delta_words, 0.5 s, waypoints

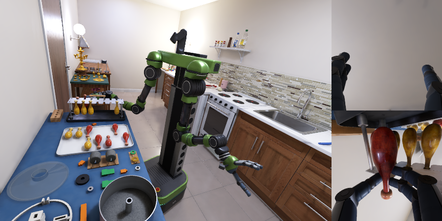R -631 525 1246, -27 -1 -96, 96 -1 -27, 10, tips 0 -15 144, 12 15 146, -12 8 146. L 464 485 490, 47 -8 -88, 4 100 -7, 126, tips 0 75 145, 12 -74 147, -12 -74 147. Base. Camera 652, 6 39 92, 99 -15 0

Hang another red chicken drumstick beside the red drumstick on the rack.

R right 10 near 18 tipaway 1 tipleft 1 close 10t500521490i500482492m500484493 L right 0 B500500500
